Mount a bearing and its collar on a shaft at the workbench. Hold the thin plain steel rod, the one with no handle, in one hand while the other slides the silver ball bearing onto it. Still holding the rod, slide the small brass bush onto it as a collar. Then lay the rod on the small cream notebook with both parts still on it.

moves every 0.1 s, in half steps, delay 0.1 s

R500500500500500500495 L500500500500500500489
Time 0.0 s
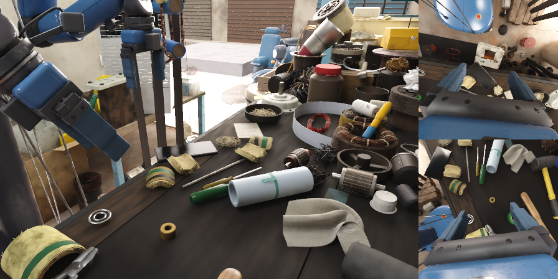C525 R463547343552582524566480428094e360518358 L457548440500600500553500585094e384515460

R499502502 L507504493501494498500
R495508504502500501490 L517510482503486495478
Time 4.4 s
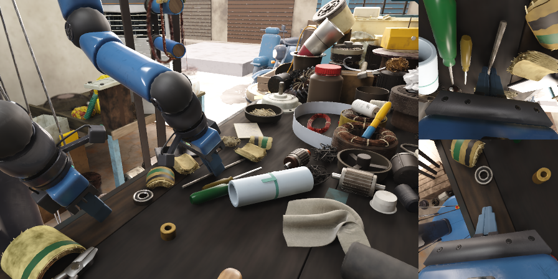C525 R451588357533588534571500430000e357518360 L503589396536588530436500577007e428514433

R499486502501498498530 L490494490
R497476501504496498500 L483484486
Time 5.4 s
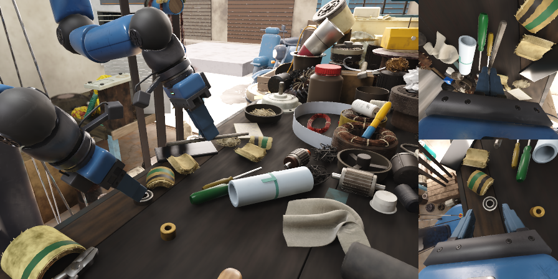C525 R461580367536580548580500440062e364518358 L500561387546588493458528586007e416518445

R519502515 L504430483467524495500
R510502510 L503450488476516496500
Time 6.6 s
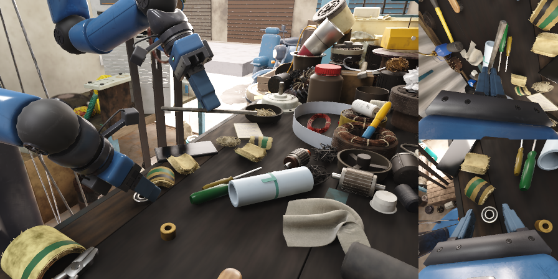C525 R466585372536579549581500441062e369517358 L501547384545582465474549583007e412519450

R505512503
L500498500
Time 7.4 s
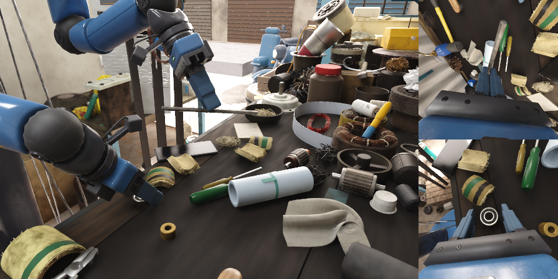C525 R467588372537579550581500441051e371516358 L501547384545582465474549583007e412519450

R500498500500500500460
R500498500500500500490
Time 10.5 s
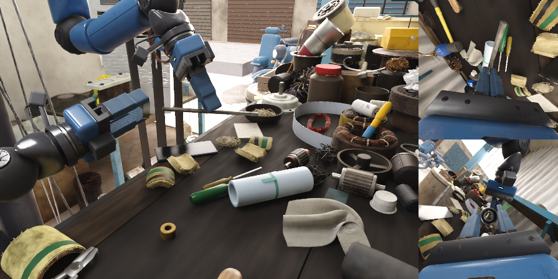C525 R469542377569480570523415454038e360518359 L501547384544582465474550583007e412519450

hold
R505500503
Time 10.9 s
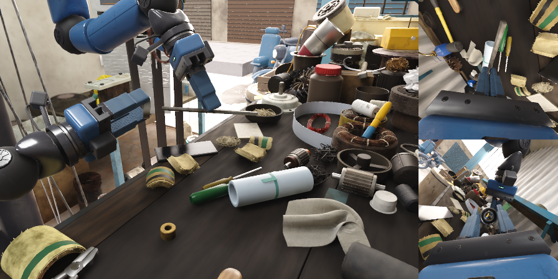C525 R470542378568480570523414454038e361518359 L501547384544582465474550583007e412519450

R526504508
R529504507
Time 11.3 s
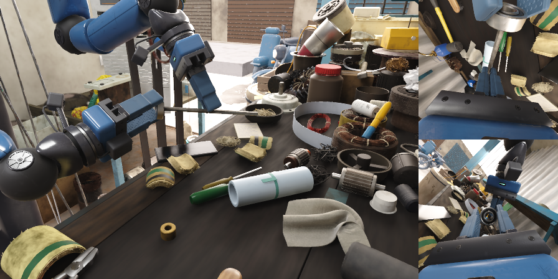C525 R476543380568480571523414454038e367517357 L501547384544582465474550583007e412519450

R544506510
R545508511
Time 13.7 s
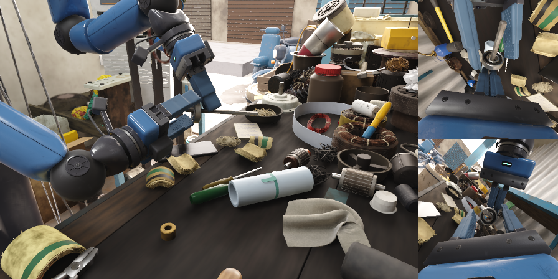C525 R491546383568480571523414454057e387511354 L501547384544582465474550583007e412519450

R473516458499502502500
R465518452498500513500
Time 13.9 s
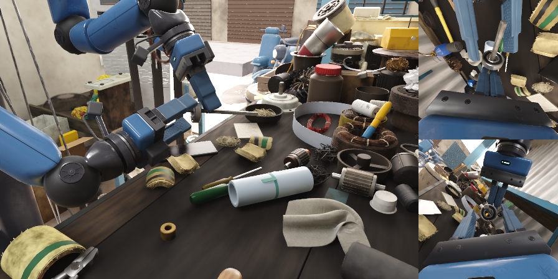C525 R489547380569480570522415453057e387511353 L501547384544582465474550583007e412519450

R462522450500500529500
R467526453501502549500
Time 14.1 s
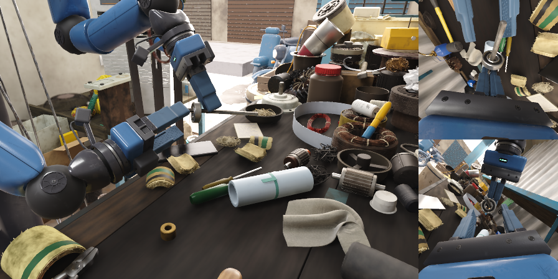C525 R485549374569483570526415454057e382513352 L501547384544582465474550583007e412519450

R475528459501506563500
R486532459502512569500
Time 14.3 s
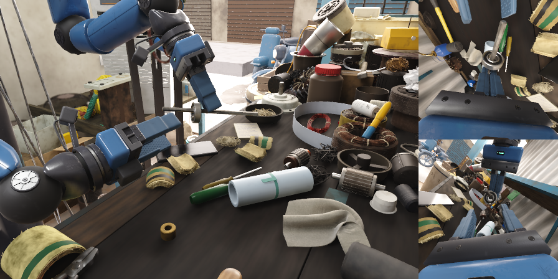C525 R481552369572496570541422453057e374515353 L501547384544582465474550583007e412519450

R493538457502518572500
R499542456502524569500
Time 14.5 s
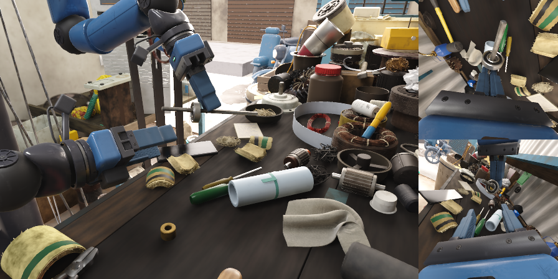C525 R479556365573515567558435451057e369517354 L501547384544582465474550583007e412519450

R501542455501528566496
R503542456501532566500
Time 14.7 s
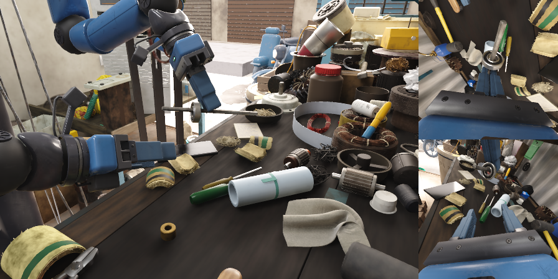C525 R479560359572534560568452445057e367517355 L501547384544582465474550583007e412519450

R503542456498536564495
R502544458497540561500
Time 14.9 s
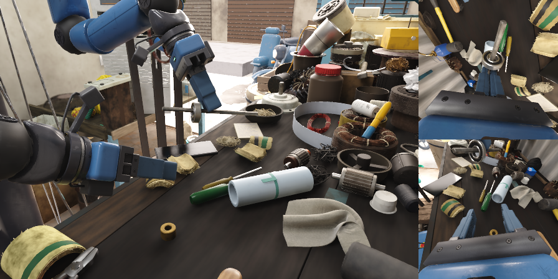C525 R479565354568551552571470436057e368517355 L501547384544582465474550583007e412519450

R503546461495542557497
R502550472494540552500
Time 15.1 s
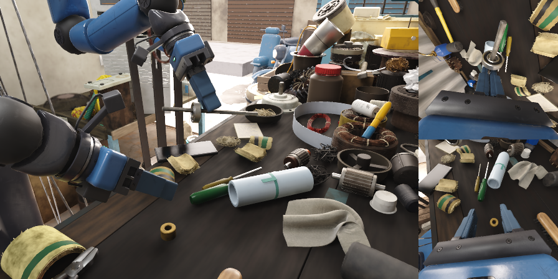C525 R480570350562567542566486426052e370516354 L501547384544582465474550583007e412519450

R505546482494538542500
R506534492494524523500
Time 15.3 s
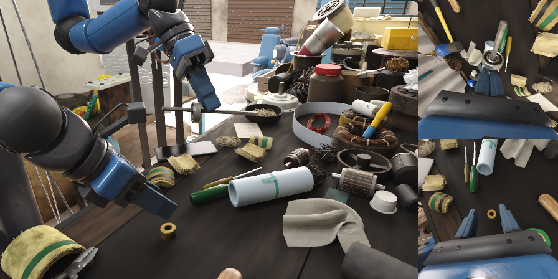C525 R480576346553579532556496417050e375515353 L501547384544582465474550583007e412519450

R503520499
R501510503
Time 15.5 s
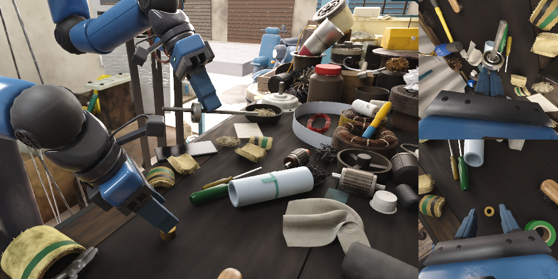C525 R481580345548584525547500412050e378514354 L501547384544582465474550583007e412519450

R499502502
hold
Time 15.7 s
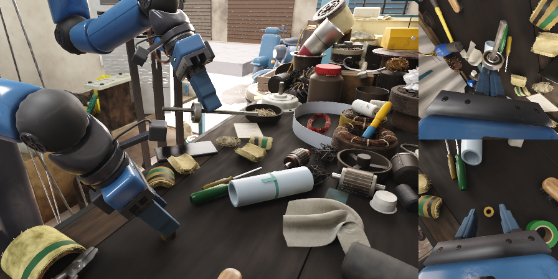C525 R481581345548584525547499412050e378514354 L501547384544582465474550583007e412519450

hold
R503508502501500503500
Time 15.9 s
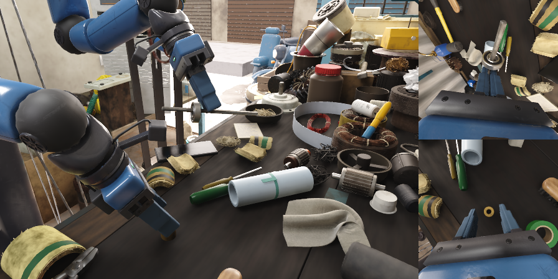C525 R481581345548584525547499412050e378514354 L501547384544582465474550583007e412519450

R507518504
R510526507
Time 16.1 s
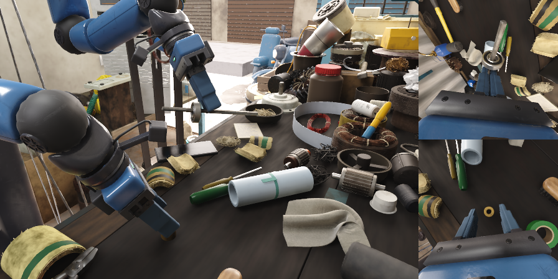C525 R481582346547585525547500412050e379514353 L501547384544582465474550583007e412519450

R510530507
R507522504
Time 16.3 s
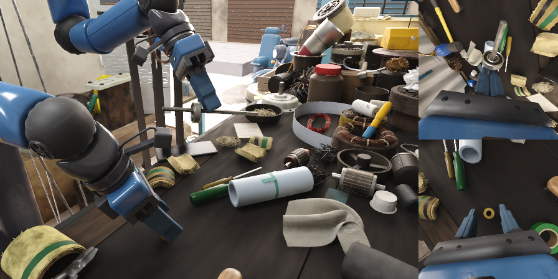C525 R482585346546585525547500412050e381513353 L501547384544582465474550583007e412519450

R503510502
R500504500
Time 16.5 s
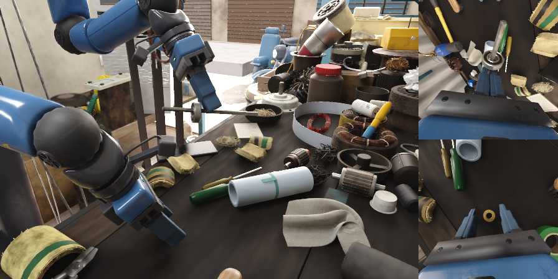C525 R483588347547585525547500412050e383512353 L501547384544582465474550583007e412519450

hold
hold
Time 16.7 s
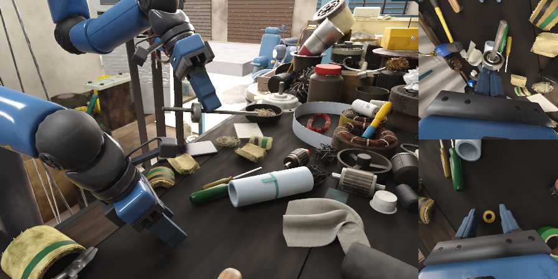C525 R483588347547585525547500412050e383512353 L501547384544582465474550583007e412519450

R500498500500500500460
R500498500500498500460
R500500500500498500460
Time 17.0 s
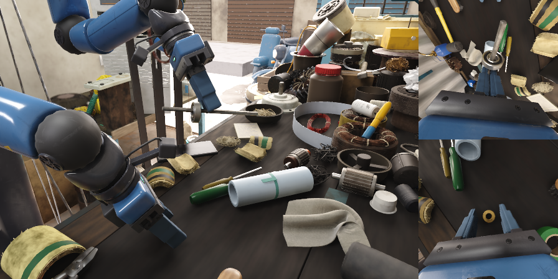C525 R483588347547585525547500412050e383512353 L501547384544582465474550583007e412519450

hold
R500498500500502500460
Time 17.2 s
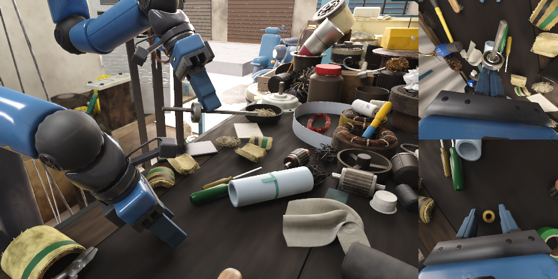C525 R483588347546585525548500412040e383512353 L501547384544582465474550583007e412519450

R500498500
hold
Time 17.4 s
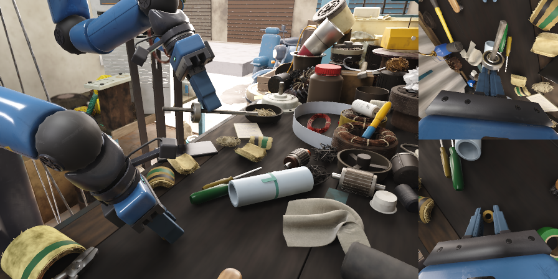C525 R483588347546585525547500412025e383512353 L501547384544582465474550583007e412519450

hold
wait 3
R498490499
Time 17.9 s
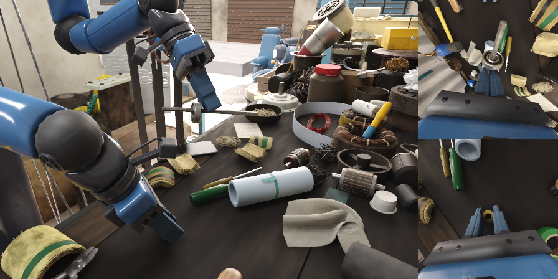C525 R483588347546585525547500412024e383512353 L501547384544582465474550583007e412519450

R497478498501498498500
R493462503502490489500
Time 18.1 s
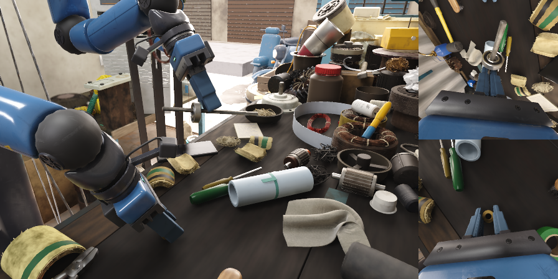C525 R483587347547585525547500412024e383512353 L501547384544582465474550583007e412519450

R493446510503482481500
R487440520504474469500
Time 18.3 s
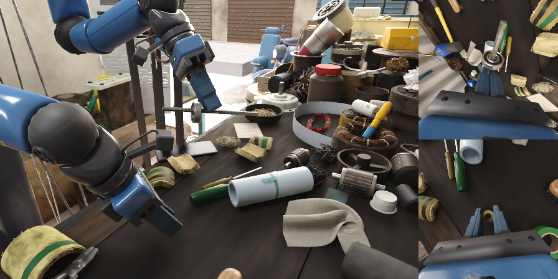C525 R483584347549583527550499413024e380513353 L501547384544582465474550583007e412519450

R484440528504468459500
R480444537502466451500
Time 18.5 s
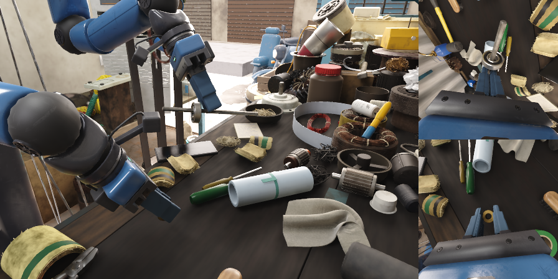C525 R482577349554577533557494418024e375515354 L501547384544582465474550583007e412519450

R478446540501466448500
R475448544500470447500
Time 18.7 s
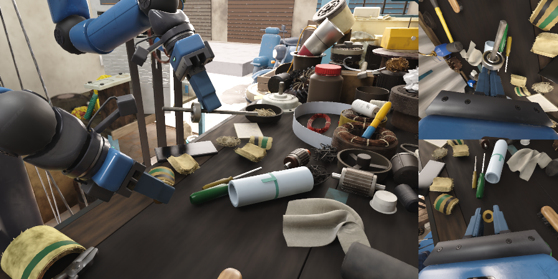C525 R480571353563566541566483426024e369517355 L501547384544582465474550583007e412519450

R475448544500474447500
R474450543498476446500
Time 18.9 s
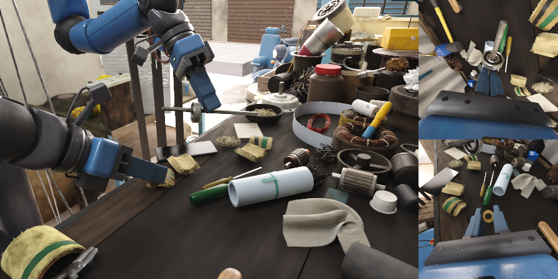C525 R477565357570553548569469434024e363518357 L501547384544582465474550583007e412519450

R474450543497478445500
R474450543495482443500
